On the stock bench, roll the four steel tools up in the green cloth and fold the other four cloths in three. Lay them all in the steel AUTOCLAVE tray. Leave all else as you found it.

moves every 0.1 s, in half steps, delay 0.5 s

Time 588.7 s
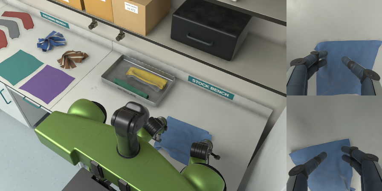C550 R577843429505599509443510419032t500475646i512524647m488524647e543823333 L523843463505599509550490586032t500525645i512476647m488476647e450824392

R520498556494500505500 L529498551494504505500
R517498547494500505500 L523498544
R509498529 L515498527498502502500
R504498516
hold
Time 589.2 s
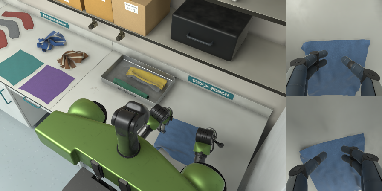C550 R583842442502600503443503418032t500475646i512524647m488524647e548821351 L530842475501600502552497585032t500525645i512476647m488476647e463822405

hold
hold
hold
R502504504 L498504502500498500500
R505510510 L498512504
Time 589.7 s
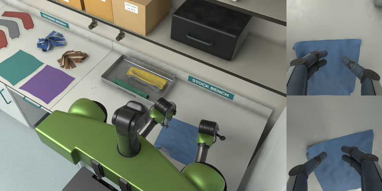C550 R585842449500600500443500418032t500475646i512524647m488524647e551819358 L533842481499600500554500584032t500525645i512476647m488476647e468820410

R508516515500498500500 L497520506500496500500
R510522523500496500500 L495528509500494500500
R513530529500494498500 L495536511500492498500
R513538533500494498500 L495544511500492498500
R513546529502492498500 L495548509500492498500
